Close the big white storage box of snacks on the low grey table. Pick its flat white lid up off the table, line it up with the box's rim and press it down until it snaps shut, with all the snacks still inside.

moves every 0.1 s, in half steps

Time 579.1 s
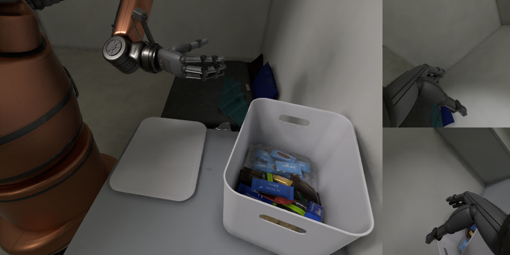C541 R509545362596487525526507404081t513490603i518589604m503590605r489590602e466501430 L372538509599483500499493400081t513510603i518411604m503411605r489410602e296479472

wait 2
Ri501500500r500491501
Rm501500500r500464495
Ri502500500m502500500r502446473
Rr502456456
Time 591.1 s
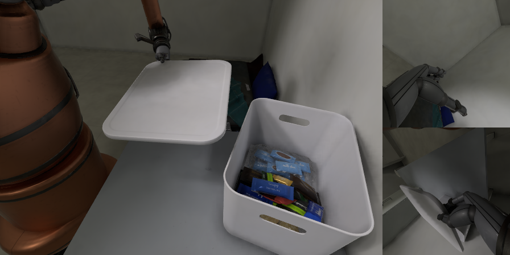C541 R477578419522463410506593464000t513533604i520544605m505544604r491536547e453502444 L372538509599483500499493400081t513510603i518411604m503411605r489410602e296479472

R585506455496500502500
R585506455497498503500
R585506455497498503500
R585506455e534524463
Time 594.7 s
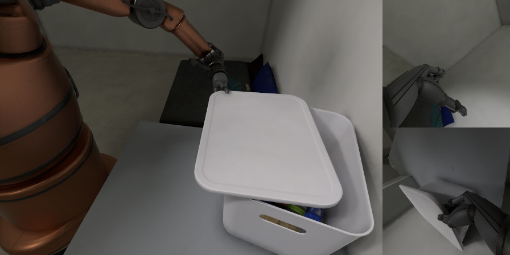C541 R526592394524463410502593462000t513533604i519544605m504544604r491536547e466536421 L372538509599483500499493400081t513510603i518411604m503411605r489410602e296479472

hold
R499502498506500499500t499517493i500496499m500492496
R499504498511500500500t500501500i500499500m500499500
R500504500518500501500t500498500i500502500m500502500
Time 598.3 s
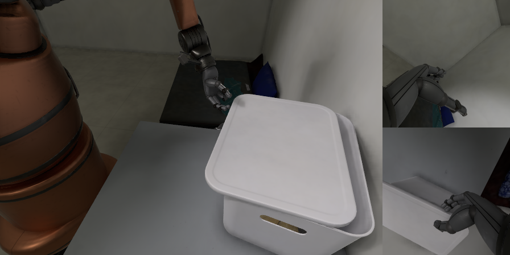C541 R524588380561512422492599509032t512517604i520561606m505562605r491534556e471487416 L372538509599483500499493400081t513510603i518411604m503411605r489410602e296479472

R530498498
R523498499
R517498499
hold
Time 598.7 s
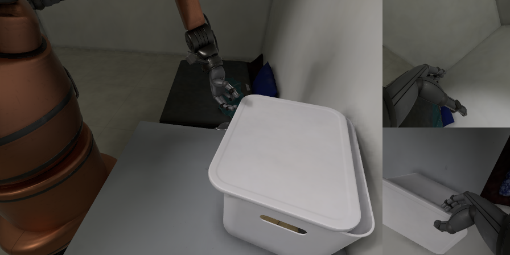C541 R529588380561512422492599509032t512517604i520561606m505562605r491534556e472488414 L372538509599483500499493400081t513510603i518411604m503411605r489410602e296479472

Rm501499501
Rm500499500
hold
hold
R489500496
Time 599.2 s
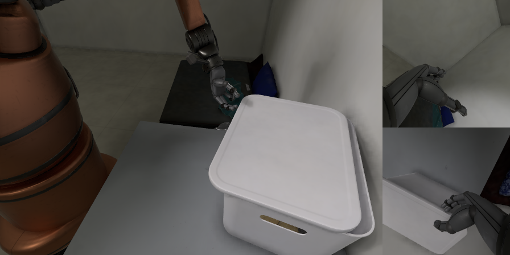C541 R529588380561512422492599509031t512517604i520561606m505561605r491534556e473488414 L372538509599483500499493400081t513510603i518411604m503411605r489410602e296479472

R478500485
R473500462e502486488
R468500440
R465500430
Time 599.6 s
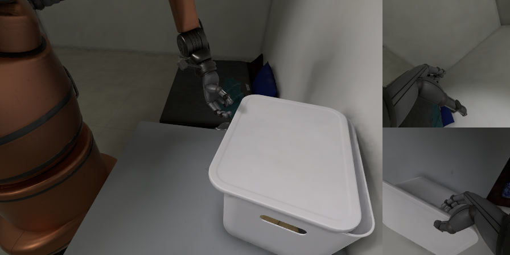C541 R522588370561512422493599509031t512517604i520561606m505561605r491534556e473486412 L372538509599483500499493400081t513510603i518411604m503411605r489410602e296479472

R465500428
R466500427
R472500431
R489500450
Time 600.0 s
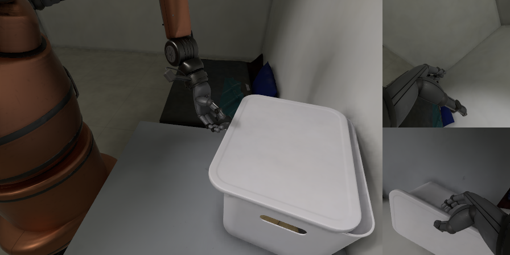C541 R516588355561512422493599510031t512517604i520561606m505561605r491534556e475485406 L372538509599483500499493400081t513510603i518411604m503411605r489410602e296479472

R507498471
R517498484
R520498487
R523500488
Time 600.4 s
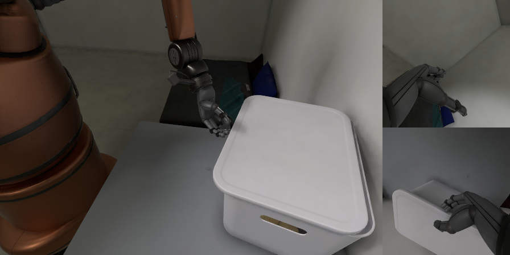C541 R519588352561512422493599510031t512517604i520561606m505561605r491534556e476485403 L372538509599483500499493400081t513510603i518411604m503411605r489410602e296479472

R524500490
R518500492
R514498492m500501501
R509498496m500501501
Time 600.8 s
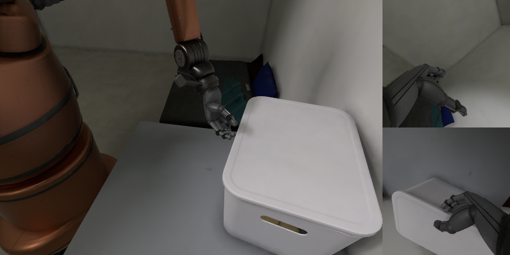C541 R523588349561512422492599510031t512517604i520561606m506560605r491534556e476487402 L372538509599483500499493400081t513510603i518411604m503411605r489410602e296479472

hold
R495500504m500502501
R488500507
R489500505m500501500
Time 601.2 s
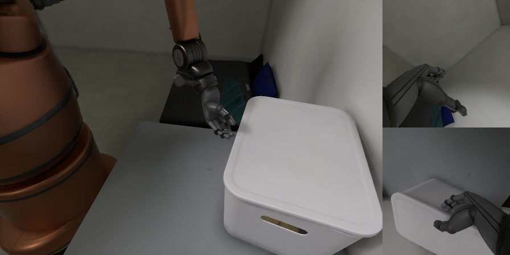C541 R522588350561512422493599510032t512517604i520561606m506562606r491534556e476486403 L372538509599483500499493400081t513510603i518411604m503411605r489410602e296479472

R494500502
R498500501m500499499
hold
R499498503
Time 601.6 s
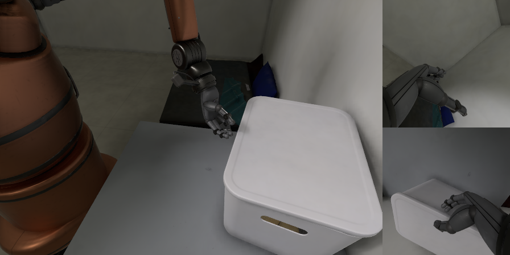C541 R521588351561512422493599510032t512517604i520561606m506561605r491534556e476486403 L372538509599483500499493400081t513510603i518411604m503411605r489410602e296479472

R501500522
R504500544500498500500
R513502571500496500500
R524504590500494500500
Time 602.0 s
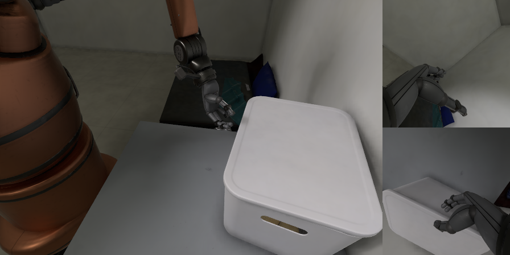C541 R523589363563512423492599509032t512517604i520561606m506561605r491534556e474486408 L372538509599483500499493400081t513510603i518411604m503411605r489410602e296479472

R532504599500490500500
R534504599500488500500
R535506596500488500500
R539506594500490500500
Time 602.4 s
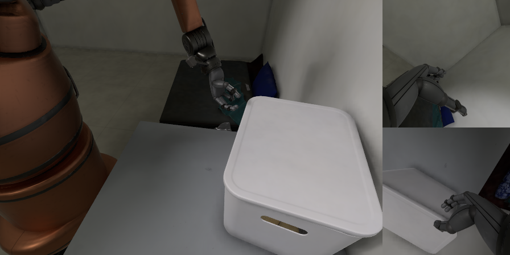C541 R531590384569512429491599509032t512517604i520561606m506561605r491534556e472489417 L372538509599483500499493400081t513510603i518411604m503411605r489410602e296479472

R552510584500490500500
R565512570500488500500
R573510549500490500500
R575508527500492500500
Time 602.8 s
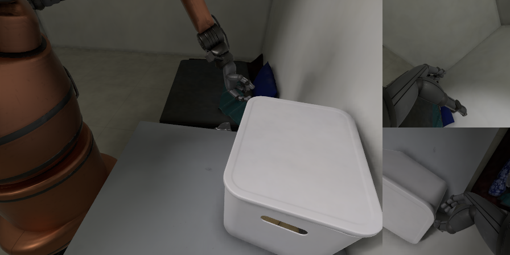C541 R546592398574512433491599508032t512517604i520561606m506561605r491534556e473498418 L372538509599483500499493400081t513510603i518411604m503411605r489410602e296479472

R573504503
R569500483
R561498476
R550498474
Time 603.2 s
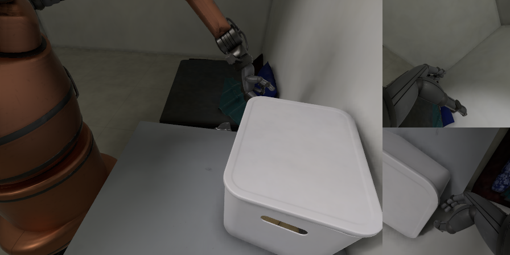C541 R560593395574513434490599508032t512517604i520561606m506561605r491534556e477509411 L372538509599483500499493400081t513510603i518411604m503411605r489410602e296479472

R531498476
R512498477
R498500481
R492500486
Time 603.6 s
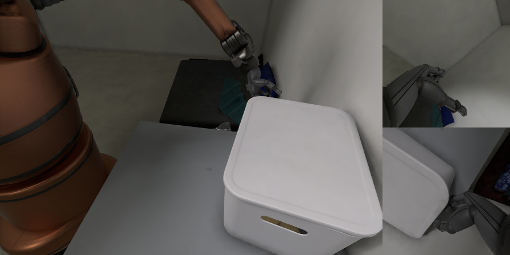C541 R562593390575513435490599508031t512517604i520561605m506561605r491534556e478512407 L372538509599483500499493400081t513510603i518411604m503411605r489410602e296479472

R489500490
R487498486
R490498487
R492498492i501501500
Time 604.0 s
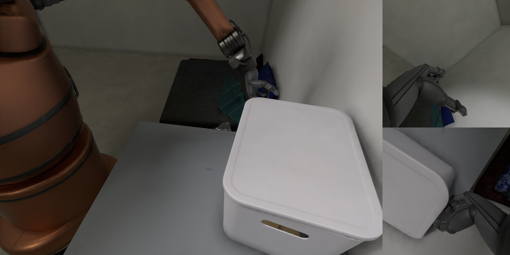C541 R560593389575513435490599508031t512517604i520561605m506561605r491534556e478508408 L372538509599483500499493400081t513510603i518411604m503411605r489410602e296479472

R490500507
R482498519
R459496531e491470524
R435492530
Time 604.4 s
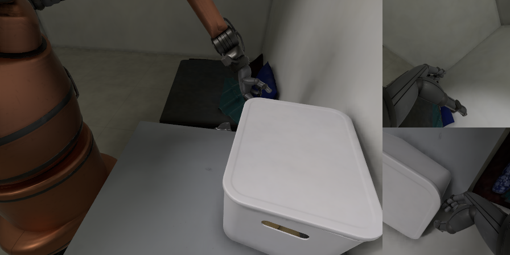C541 R553593393575512435490599508032t512517604i520562605m506561605r491534556e476505411 L372538509599483500499493400081t513510603i518411604m503411605r489410602e296479472

R421490519
R418486501
R422486475
R431484451
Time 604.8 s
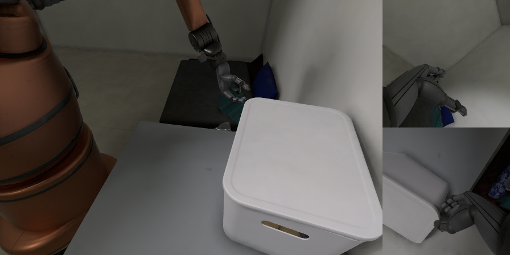C541 R536589391575512435491599508032t512517604i520562605m506561605r491534556e471492419 L372538509599483500499493400081t513510603i518411604m503411605r489410602e296479472

R448488435
R464494433e505478481
R479498446
R488500462
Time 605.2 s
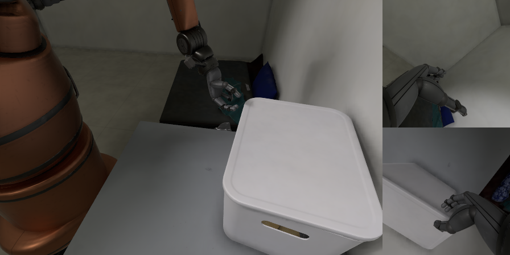C541 R529588379575512435491599508032t512517604i520562605m506561605r491534556e471487416 L372538509599483500499493400081t513510603i518411604m503411605r489410602e296479472

R494500481
hold
hold
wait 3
R501502497
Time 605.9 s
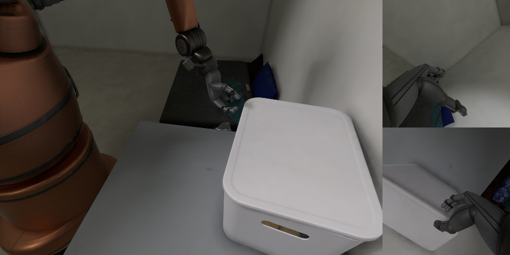C541 R529588377575512435491599508032t512517604i520562605m506561605r491534556e472486415 L372538509599483500499493400081t513510603i518411604m503411605r489410602e296479472

hold
R500500500
hold
hold
R509498496
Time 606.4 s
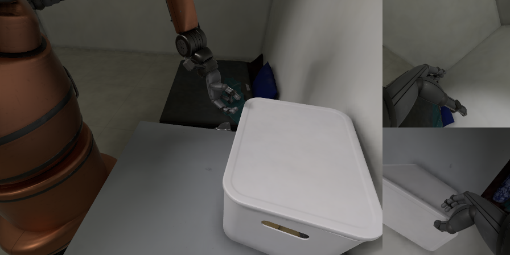C541 R529588377575512435491599508032t512517604i520562605m506561605r491534556e472487415 L372538509599483500499493400081t513510603i518411604m503411605r489410602e296479472

R519496494
R521498493
R516498497
R513498499
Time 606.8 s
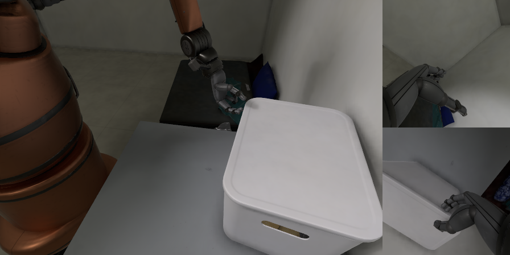C541 R533588376575512435491599508032t512517604i520562605m506561605r491534556e472488414 L372538509599483500499493400081t513510603i518411604m503411605r489410602e296479472

R509500500m500500501
hold
hold
R492498501
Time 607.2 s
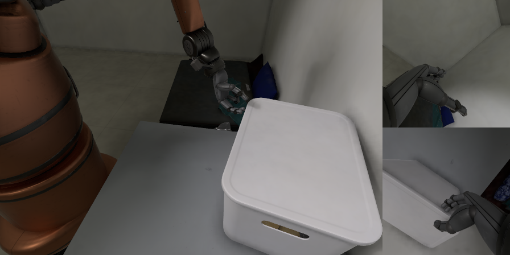C541 R534588376575512435491599508031t512517604i520562605m506560605r491534556e472488414 L372538509599483500499493400081t513510603i518411604m503411605r489410602e296479472

R485498505m499501500
Rm500501500
hold
R498500501
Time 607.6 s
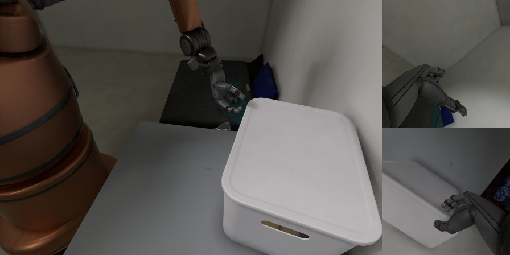C541 R532588377575512435491599508032t512517604i520562605m505561606r491534556e472487415 L372538509599483500499493400081t513510603i518411604m503411605r489410602e296479472

hold
R500496500503502501500t500505500i499494500m500494500
R498482501511506500500
R496466502521512498500i500494500m500494500
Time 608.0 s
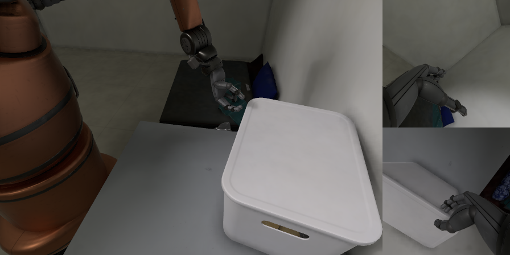C541 R532587377573515434491599511025t512520604i520557606m506558606r491534556e472485414 L372538509599483500499493400081t513510603i518411604m503411605r489410602e296479472

R501456493533522496500t500504500i500494500m500494500
R510454483546530495500t500504500i500494500m500494500
R520466470552534495500t500504500i500494500m500494500
R527480462552534495500t500504500i500494500m500494500
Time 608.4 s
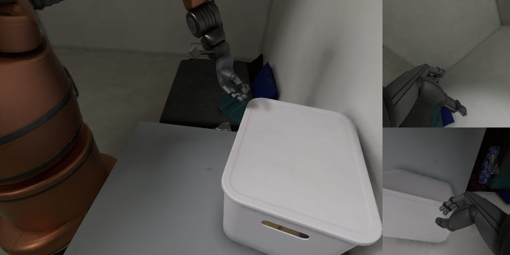C541 R533578374559535427500590543014t513524604i520551606m506551606r491534556e471473403 L372538509599483500499493400081t513510603i518411604m503411605r489410602e296479472

R529488461548530495500t500504500i500494500m500494500e507482430
R526492465543528494500t500504500i500494499m500494499e508486398
R524490466543526494500t500504500i500494499m500494499e504490374
R524488466541526495500t500504500i500496500e497498368
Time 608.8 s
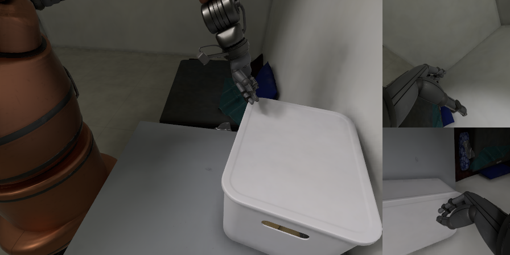C541 R539577366545558432516570570002t513529604i520544605m506544605r491534556e472470383 L372538509599483500499493400081t513510603i518411604m503411605r489410602e296479472

R524490464541526495500t500505500m500498500e489508368
R525492461546530495500t500505500e482524368
R527494458552532495500t500505500e476540369
R528502455554534494500t500503499i499498499m500499499e472560370
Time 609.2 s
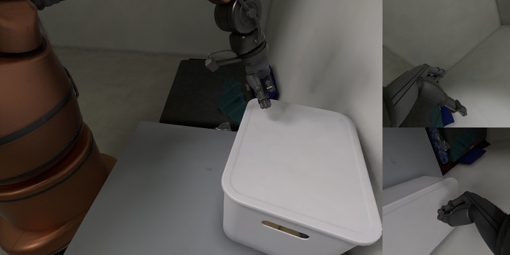C541 R544576359533578447536542583000t513533605i520542606m506542605r491534556e469475354 L372538509599483500499493400081t513510603i518411604m503411605r489410602e296479472

R528510453554534494500t501512495i498494497m499494497r500500499e469578378
R527516456551532493500t501508497i499496498m499496498r500500497e468584401
R522518460545528494500t500504499i500498500m500498500e473582427
R519518463543526494500e481564456
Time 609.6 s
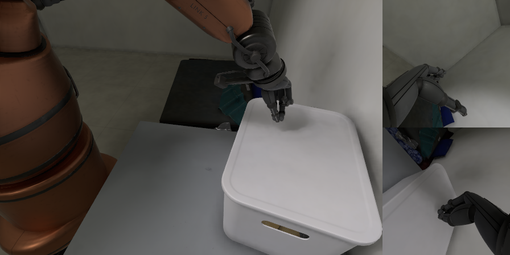C541 R550579350527592472557508581000t513535604i520541605m505541605r491534553e462492333 L372538509599483500499493400081t513510603i518411604m503411605r489410602e296479472

R520518465543528494500t500503499m500498499r500500498e492554475
R522520464543528493500e493552483
R523522462545528494500r500501498e494566485
R524524459550532494500e493578488
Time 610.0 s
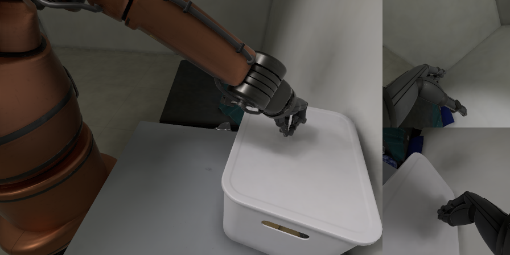C541 R555583343528596498573480565000t513534604i520541605m505541605r491534551e460505328 L372538509599483500499493400081t513510603i518411604m503411605r489410602e296479472

R520520465543528494500e490572491
R515514474531520495500
R507510486519512498500
hold
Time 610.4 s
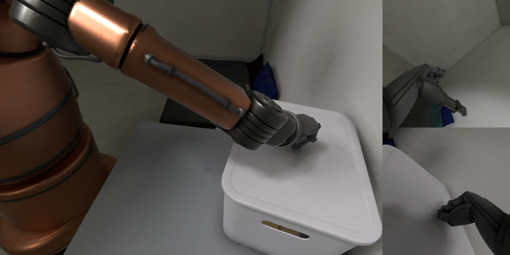C541 R558587337531593518582464545000t513534604i520541605m505541605r491535550e459517328 L372538509599483500499493400081t513510603i518411604m503411605r489410602e296479472

hold
hold
hold
R500502500
R500514500
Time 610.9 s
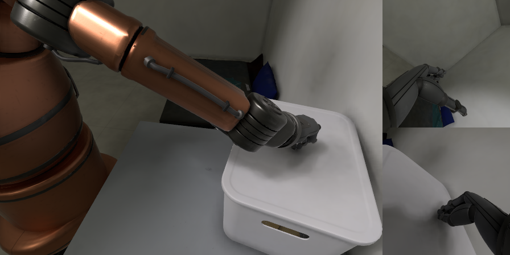C541 R559587337531593518582464545000t513534604i520541605m505541605r491535550e459517328 L372538509599483500499493400081t513510603i518411604m503411605r489410602e296479472

R500524500
R500528500t500504499i499498499
R501534502t501515493i497491496m499492495
R502536504t502524487i495485493m498486492
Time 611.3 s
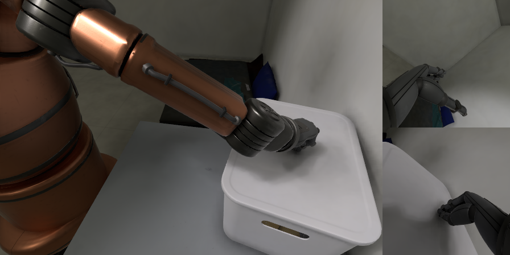C541 R558589337532593518581463545000t514540602i521542606m506541604r491535550e459520329 L371538509598483500499493400081t513510603i518411604m503411605r489410602e296479472

R501538506t503525484i494483491m498485490r500500498
R500540504t503524485i494484492m498486492
R499542503
R497544503r500501498
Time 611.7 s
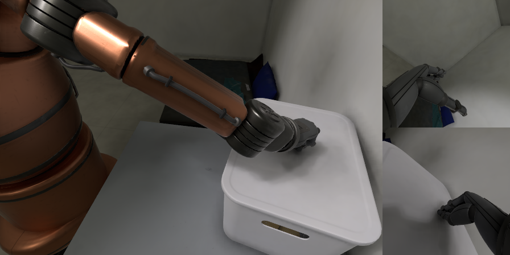C541 R559589337533592519581462544000t513541602i520540605m505540603r491535548e460521329 L371538509598483500499493400081t513510603i518411604m503411605r489410602e296479472

Rt504523486
R497546503
R497548503
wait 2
Rt503519489i496488494m499489494r500501498
Rt501511494i497492497m499493497
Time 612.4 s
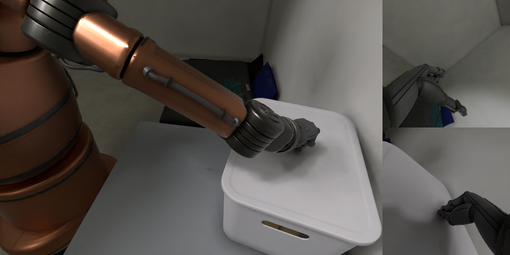C541 R559589337533592519581462544000t513541602i519540605m505540603r491537546e460521329 L371538509598482500499493400081t513510603i518411604m503411605r489410602e296479472

Rt500503498i499496499m499496500
Rt500496501i501500500m500500502r500501499
Rt501503498i500497499m502498501r500499502
R495546504t502515492i497491496m501492497r500499503
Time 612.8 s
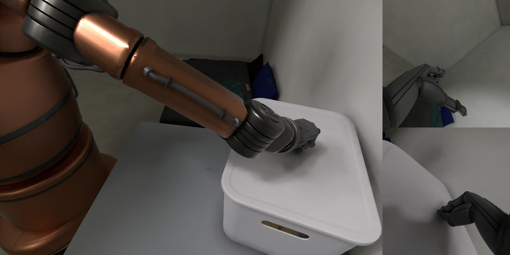C541 R559589337534592518581462544000t513540601i521540605m504540603r491536546e460521330 L371538509598482500499493400081t513510603i518411604m503411605r489410602e296479472

Rt504523486i495486493m499488494r500499502
Ri494487493
R502508499500500500500t503520489i494490495m499490495
R500516500499500503500t500500501i500503501m500506503r500499502
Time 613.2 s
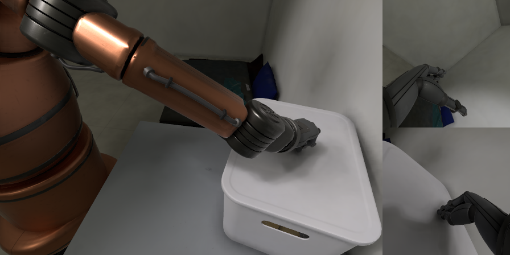C541 R560589337534592519581462544000t514544600i522539605m505538602r491536548e460521329 L372538509599483500499493400081t513510603i518411604m503411605r489410602e296479472

R495512504497500503500t498469507i501531504m502533506r500499504
R490482507497498503500t498449504i499547501m501546505r500500506
R496450511t498448502i499542499m501546502r500499505e501432493
R487440506t501451493i497523496m499525497r500499504e508402503 Le500498500
